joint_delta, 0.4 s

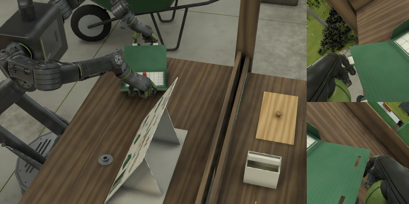R joints 112 33 -118 105 -110 51 -112, 531 -87 63, -1 2 -100, 97 25 0, 27, tips 16 18 106, 16 77 107, 6 44 75, -10 40 66, -21 39 60. L joints 117 69 -120 131 56 -72 86, 432 277 57, 1 -3 -100, -96 -27 0, 28, tips 15 -17 107, 16 -77 107, 6 -43 75, -10 -40 66, -21 -39 59. Torso joints 313. Base. Camera 1008 -1416 1248, -23 72 -65, 96 28 -4

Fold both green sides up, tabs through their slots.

R499479555497562473534501t500499500i500499500m500500500r500500500l501500500 L494450549491537569599499t500499499i500500500m500500500r500500500l500500500 B500500500
